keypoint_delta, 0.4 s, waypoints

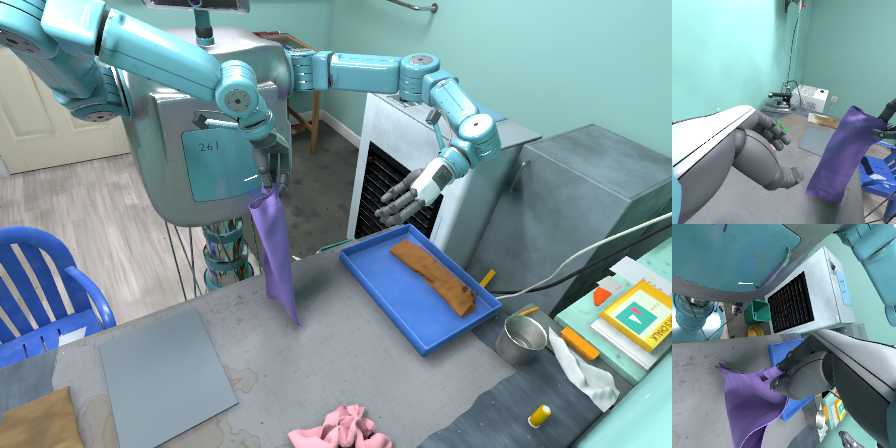R -83 451 641, 12 93 -33, 42 26 87, 0, tips 16 38 125, 24 49 125, 6 48 126. L 137 441 599, -68 71 16, 23 0 97, 40, tips 15 -20 124, 21 -74 125, 4 -75 125. Base. Camera 814, 6 64 77, 100 -9 0

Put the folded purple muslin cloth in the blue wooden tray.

R495499497511500500508503510t502525489i495484492m499491495 L491494493505501510499501502t500500500i500500500m500500500
